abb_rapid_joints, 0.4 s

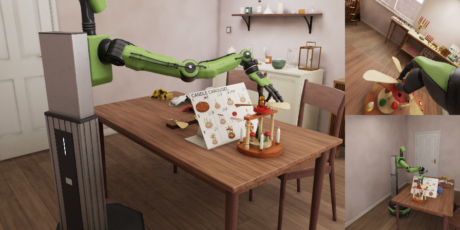R joints 53 55 40 -85 64, 447 -748 255, 8 0 -100, -27 -96 -2, 54, tips 20 38 124, 23 60 125, 4 153 102, -18 144 98. Torso joints 698. Base. Camera -1091 -1284 672, 78 55 -30, 57 -82 -2
MoveAbsJ [53.5,55.4,40.4,-85.4,63.7], vmax, fine, tool0;
g_MoveTo 53.7;
Set_thumb [20.0,38.1,124.2];
Set_index [23.0,60.4,124.6];
Set_middle [4.4,153.2,101.8];
Set_ring [-17.8,144.4,97.8];
Set_torso [698.0];
Set_base [0.0,0.0,0.0];

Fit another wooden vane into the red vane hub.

MoveAbsJ [53.0,55.7,40.5,-86.5,72.7], vmax, fine, tool0;
g_MoveTo 38.9;
Set_thumb [21.3,50.6,119.7];
Set_index [21.3,50.6,121.2];
Set_middle [4.4,153.7,101.4];
Set_ring [-17.6,144.9,98.0];
